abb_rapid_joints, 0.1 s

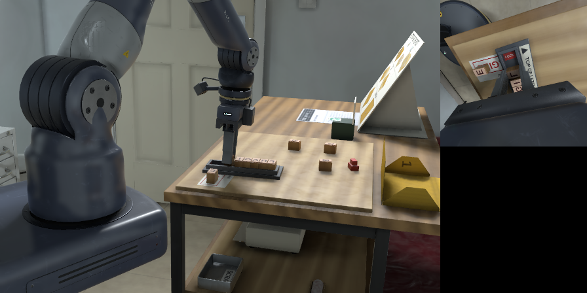R joints -9 43 93 5 46 65, 483 83 46, -4 5 -100, 86 52 -1, 27. Torso joints 511. Base. Camera -337 -685 405, 69 67 -29, 70 -71 2
MoveAbsJ [-9.2,43.0,93.3,4.9,45.5,64.7], vmax, fine, tool0;
g_MoveTo 26.7;
Set_torso [510.6];
Set_base [0.0,0.0,0.0];

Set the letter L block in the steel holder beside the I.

MoveAbsJ [-8.9,43.5,93.1,4.9,45.1,64.4], vmax, fine, tool0;
g_MoveTo 0.0;
Set_base [0.0,-0.1,0.0];
